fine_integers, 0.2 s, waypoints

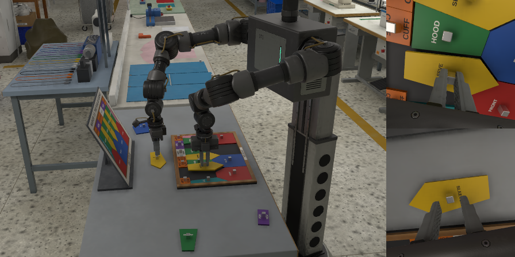R 555 -212 50, 0 0 -100, -19 -98 0, 31. L 404 -31 42, 0 0 -100, -95 31 0, 12. Base. Camera 1076 1433 955, -35 -83 -42, -92 40 -2
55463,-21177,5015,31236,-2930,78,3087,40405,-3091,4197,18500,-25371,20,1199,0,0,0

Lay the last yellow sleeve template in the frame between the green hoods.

55463,-21177,4615,31228,-3053,59,3087,40405,-3091,3997,18505,-25368,19,20,0,0,5
